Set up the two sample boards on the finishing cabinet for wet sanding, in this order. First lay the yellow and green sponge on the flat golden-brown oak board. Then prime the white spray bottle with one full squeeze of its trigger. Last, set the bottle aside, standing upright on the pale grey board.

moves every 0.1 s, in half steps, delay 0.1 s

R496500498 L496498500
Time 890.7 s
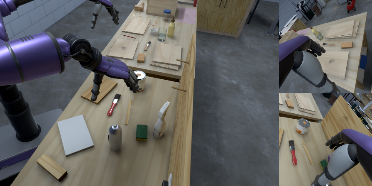C542 R475669432500600500585500553168t526481716i537682718m507683719r478684713l451681680e350594335 L441664619500600500415500447168t526519716i537318718m507317719r478316713l451319680e322623677

R498498498i499500500m500497500 L498498498
Ri496500500m500466497r500482502l500496502
Ri493500499m501423474r501428488l503461511
Ri492500499m503407433r503398448l510407492
Ri494501499m503434426r504415408l513395443
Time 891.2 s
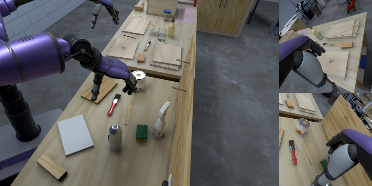C542 R475669432499600500585500553134t526481716i530682718m508602688r478607696l455632690e350594335 L441664619500600500415500447168t526519716i537318718m507317719r478316713l451319680e322623677

Rm503474449r503463421l509435421
Ri499500500m501494481r502493459l502483439
Rm501498489l500501478
Rm500500492r501500497l501500496
Rr500501498l501500497
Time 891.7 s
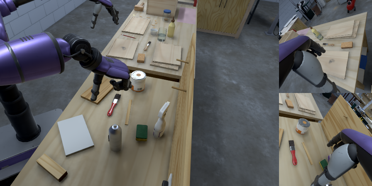C542 R475669432500600500585500553122t526481716i527683717m511576632r483570617l463566609e350594335 L441664619500600500415500447168t526519716i537318718m507317719r478316713l451319680e322623677

Rl501501497
hold
Rl501501498
Rl500501498
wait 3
R504502498500494498500t500507501i500485502
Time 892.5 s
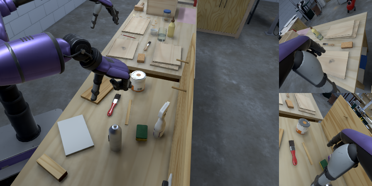C542 R475669432500600500585500553122t526481716i527683717m511576630r483571615l463568605e350594335 L441664619500600500415500447168t526519716i537318718m507317719r478316713l451319680e322623677

R514508496498488496500t500512501i500481502
R528514493496482494500t500512501i500484501
R538520493496476492500t500513500i500488500
R544524495496470490500t500513500i500487500
R546526492496468488500t500512500i500487500
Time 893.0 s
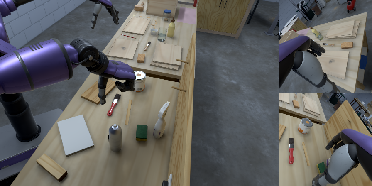C542 R486674431507600497571497571085t527503717i527653719m511576630r483571615l463568605e359604333 L441664619500600500415500447168t526519716i537318718m507317719r478316713l451319680e322623677

R548528490496468488500t499513500i499495500
R546530488496468488500t500503500i500497500l500500499
R544534489494468488500t500512500i500488500m500500496r500500497l500501497
R542538487494468488500t500504500i500498500m500500499r499500500l501500500
R538544485494470488500t500501500i500501500m500500501r500500501
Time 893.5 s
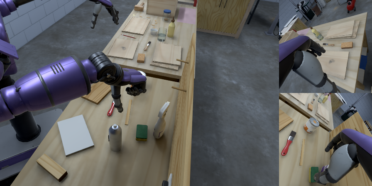C542 R498683429517599497547495588067t526516718i527642719m511576628r483571614l463569603e371618332 L441664619500600500415500447168t526519716i537318718m507317719r478316713l451319680e322623677

R535548483494470488500t500499500i500506500
R531554481494470488500i500502500
R529558479494468488500
R525564475494468490500t500501500
R521568473494470490500
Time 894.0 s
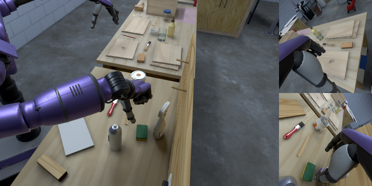C542 R508697424528596499517496599071t526515718i527648719m511576630r483571616l463568605e379628334 L441664619500600500415500447168t526519716i537318718m507317719r478316713l451319680e322623677

R515568475494474490500
R511560478494478492500
R505542484494484494500
R502528488496490496500
R498512494
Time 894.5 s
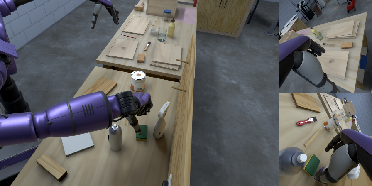C542 R512712419535594502497499600071t526515718i527648719m511576630r483571616l463568605e382632335 L442664619500600500415500447168t526519716i537318718m507317719r478316713l451319680e322623677

R498500496498500500500
hold
hold
hold
hold
R496496498
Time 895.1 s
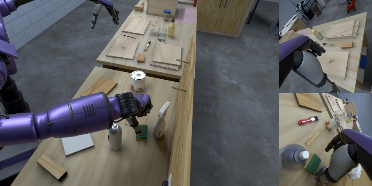C542 R512712419534594501497500600070t526515718i527648719m511576630r483571616l463568605e383632335 L441664619500600500415500447168t526519716i537318718m507317719r478316713l451319680e322623677

R494496498
hold
hold
hold
R500514498
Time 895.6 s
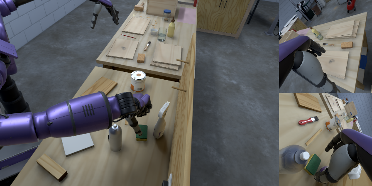C542 R512712419534594501497500600070t526515718i527648719m511576630r483571616l463568605e382632335 L441664619500600500415500447168t526519716i537318718m507317719r478316713l451319680e322623677

R504530498
R510552498
R512564498
R510568498
R508558498
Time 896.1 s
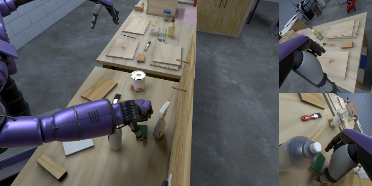C542 R515726419534594502497499600070t526515718i527648719m511576630r483571616l463568605e386636336 L442664619500600500415500447168t526519716i537318718m507317719r478316713l451319680e322623677

R504546498
R502532500
R498516498
hold
hold
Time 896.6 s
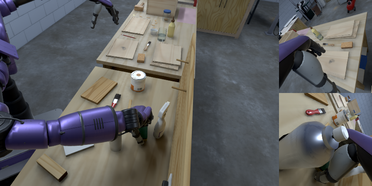C542 R516733418534594501497500600070t526515718i527648719m511576630r483571616l463568605e388637337 L442664619500600500415500447168t526519716i537318718m507317719r478316713l451319680e322623677

Rt500504500i500496500
Rt500512500i500488500
Rt500512500i500488500
Rt500511500i500488500
Rt500510500i500489500
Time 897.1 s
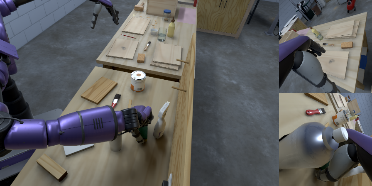C542 R516733418534594501497500600055t526526718i526637720m511576630r483571616l463568605e388637337 L441664619500600500415500447168t526519716i537318718m507317719r478316713l451319680e322623677

Rt500510500i500495500
Rt500499500
Rt500503499i500493499m500500498r500500498l500501498
Rt501507499i501489499m500499494r500500495l501500495
Rt501511499i501488499r500500495l501501495
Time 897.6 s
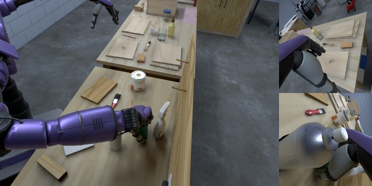C542 R516733418534594501497500600049t526528718i526631719m511576628r483571613l463569602e388637337 L441664619500600500415500447168t526519716i537318718m507317719r478316713l451319680e322623677

R498496500i501490499m500500494r500500495l501501496
R496482502t501510499i501491499m500500494r499500495l501501496
R492464502i500491499m500500494r499501495l501501496
R488442504t500510499i500491499m500500495r500501495l501501496
R486430506i501491499m501500495r500501495l500501496
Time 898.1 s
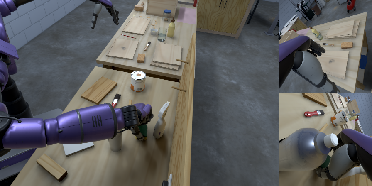C542 R515727419535594501497500600041t527534717i526625719m511576618r483571605l463570595e386635336 L441664619500600500415500447168t526519716i537318718m507317719r478316713l451319680e322623677

R488438506i501493499m501500495r500501495l500501496
R492458502t500506500m500501496r499502496l500501497
R496480500i500495500m500502499r499503499l500501499
Rt500505500i500496500m500501503r499501503l501500502
Rm500500506r500500505l501499504
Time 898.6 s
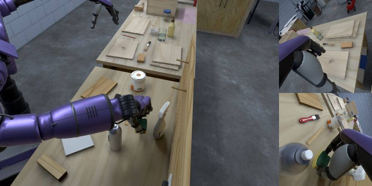C542 R513717420535594501497500600040t526535718i526625720m511577614r482573602l462572592e385634336 L441664619500600500415500447168t526519716i537318718m507317719r478316713l451319680e322623677

Ri500494499m500499507r500499506l501498505
R496498500i500495499m500499506r500499505l501498505
R488498512500498500500m500500505r500499505l501499504
R477496527t501505499m499500505r500499504l501499503
R460496547500496500500r500499503l501500503
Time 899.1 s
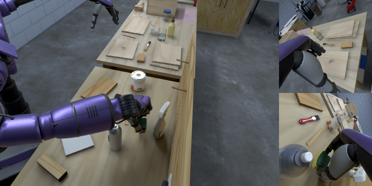C542 R511717423534594502496500600040t526534718i526625720m511576623r483571610l463569600e384634336 L442664619500600500415500447168t526519716i537318718m507317719r478316713l451319680e322623677

R444494564m500500503r500499502
R435494576500494500500r500500502
R435492580500492498500m500500502l500500501
R435492580502492500500t500505500
R433494578504494500500
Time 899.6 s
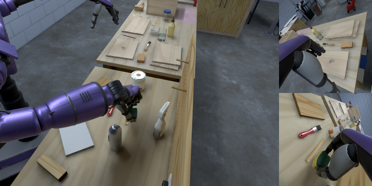C542 R496716444534594501492502600040t526534718i526626720m511576626r483571613l463569602e383631335 L441664619500600500415500447168t526519716i537318718m507317719r478316713l451319680e322623677

R433494580504492500500m500501501
R433492580504492502500
R433492580504492502500r500500501
R435494580504492502500
R433494582504492502500
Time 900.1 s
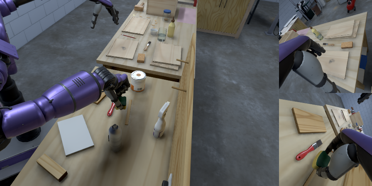C542 R478715466534594503487502599041t526534718i526626720m511576627r483571613l463569602e386633336 L441664619500600500415500447168t526519716i537318718m507317719r478316713l451319680e322623677

R435494582504492500500
R433494582504492500500
R433494580504494502500
R433492580504494502500m500500501
R433494580504492502500
